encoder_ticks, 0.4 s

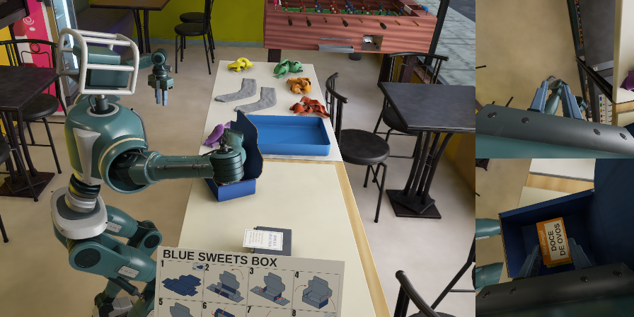R joints 111 46 -117 114 -68 48 152, 424 -95 52, 4 47 -88, 100 -10 0, 48. L joints 85 82 -66 112 100 -110 63, 355 398 137, -5 -3 -100, 51 -86 0, 26. Torso joints 269. Base. Camera -182 -1310 964, 41 74 -54, 88 -47 3
3306,2575,718,3343,1275,2598,3776,48,3020,2981,1300,3322,3187,797,2762,26,269,0,0,2048

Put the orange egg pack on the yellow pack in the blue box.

3348,2592,759,3340,1328,2659,3757,63,3001,2819,1312,3208,3315,845,3007,0,269,0,0,2048
